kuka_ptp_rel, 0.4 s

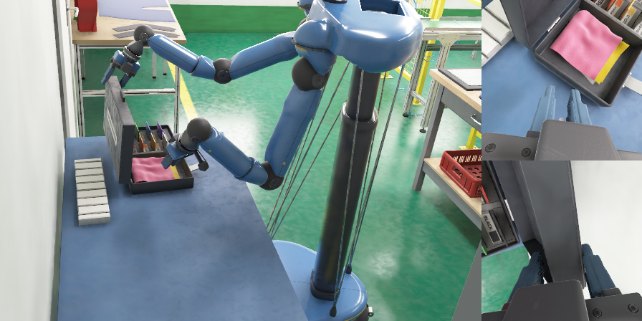R joints -11 56 63 8 -87 -103, 798 -48 248, 49 24 -84, 75 36 55, 52. L joints 29 10 125 38 -112 -45, 495 299 153, 48 -38 -79, -61 -79 0, 20. Torso joints 621. Base. Camera 139 1868 1102, 7 -86 -50, -99 -12 8

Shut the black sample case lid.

R: PTP_REL {A1 1.12, A2 -6.88, A3 15.03, A4 0.62, A5 -8.22, A6 0.26}
R: GRIP(51.6)
L: PTP_REL {A1 0.03, A2 0.01, A3 -0.07, A4 0.01, A5 0.03, A6 -0.04}
